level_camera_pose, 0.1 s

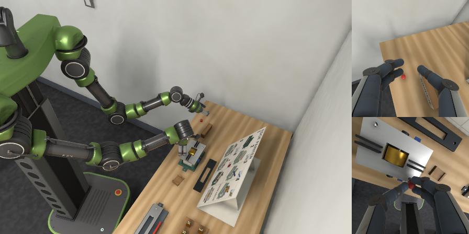R 45 1127 794, 0 99 -11, 2 -11 -99, 4, tips 0 -11 144, 12 10 146, -12 9 146. L 185 1113 1081, 59 70 41, 57 0 -82, 28, tips 0 23 146, 12 -22 146, -12 -22 147. Base. Camera 1229, 1 74 68, 100 -1 0
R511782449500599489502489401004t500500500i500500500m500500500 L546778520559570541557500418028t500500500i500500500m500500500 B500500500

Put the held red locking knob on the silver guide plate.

R512784448500599489502489401000t500512495i500490496m500488495
